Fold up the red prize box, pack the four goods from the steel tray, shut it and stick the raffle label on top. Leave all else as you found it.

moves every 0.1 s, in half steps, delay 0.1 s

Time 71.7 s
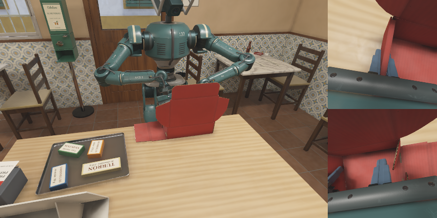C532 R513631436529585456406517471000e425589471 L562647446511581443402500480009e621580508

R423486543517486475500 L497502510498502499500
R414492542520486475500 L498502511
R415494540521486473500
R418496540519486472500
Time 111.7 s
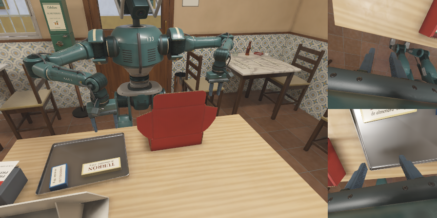C532 R437625403501600500405501469074e369563435 L571615471500600500402500481034e597559542

R408508412499494502500e480496514
R408506412500494500500e492492505
R406506411500494500500
R410508413497494501500
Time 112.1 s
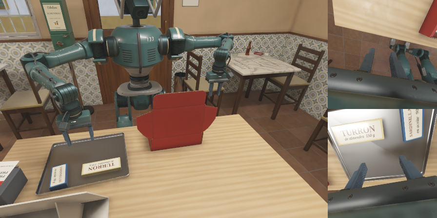C532 R416626384500600501406501465074e365563438 L571615471500600500402500481034e597559542

R415508419497494501500
R448502450
R485500482
hold
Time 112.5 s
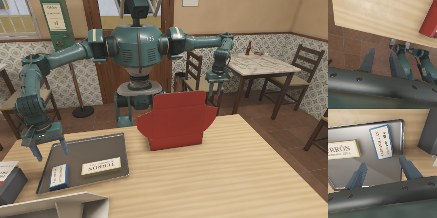C532 R399628369501600501408501462074e367564436 L571615471500600500402500481034e597559542

R502500501499500502500
R500508500499500502494
R499542497
R500576496
